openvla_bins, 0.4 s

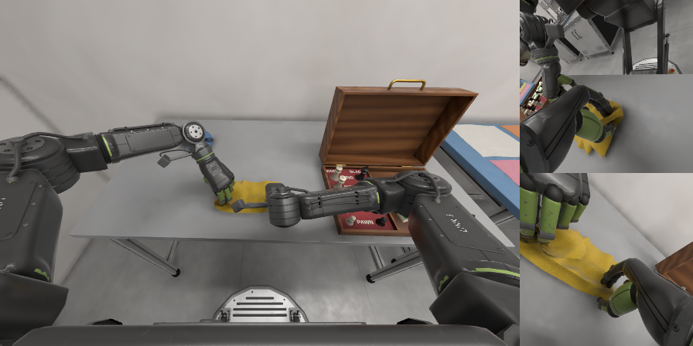R 37 112 587, 0 61 79, 1 -79 61, 26, tips 15 27 124, 24 68 125, 6 68 125, -10 40 66, -21 39 59. L -135 80 591, 0 66 75, -70 -54 47, 19, tips 15 -30 124, 24 -65 125, 6 -65 125, -10 -41 65, -21 -39 59. Base. Head 0 49. Camera 531, 0 -66 -75

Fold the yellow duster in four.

128 128 128 128 128 128 0 129 139 125 127 122 126 128 122 127 128 128 125 129 129 124 128 128 128 128 128 128 45 128 127 128 128 128 128 128 129 128 128 128 128 128 128 128 128 128 128 128 128
